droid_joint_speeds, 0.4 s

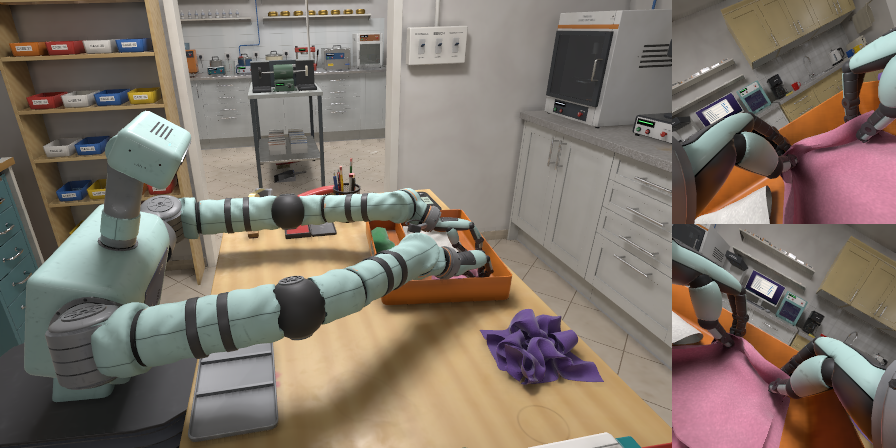R joints 113 30 -90 47 -134 35 -109, 833 -11 937, 43 33 -84, 90 -9 43, 0, tips 13 31 106, 14 44 106, 4 41 106. L joints 102 29 -54 31 82 -37 29, 857 75 944, 38 -38 -85, -90 8 -44, 0, tips 14 -34 103, 17 -47 105, 4 -47 105. Torso joints 116. Base. Camera 430 -789 1448, 11 90 -41, 99 -13 -3

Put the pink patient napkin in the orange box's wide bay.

[-0.01, -0.07, 0.02, -0.15, 0.12, -0.05, -0.13, 1.00, 0.000, 0.000, 0.000, 0.000, 0.000, 0.000, 0.000, 0.000, 0.000, -0.05, 0.06, -0.04, 0.15, -0.09, 0.01, 0.15, 1.00, 0.000, 0.000, 0.000, 0.000, 0.000, 0.000, 0.000, 0.000, 0.000, 0.000, 0.000, 0.000, 0.000]
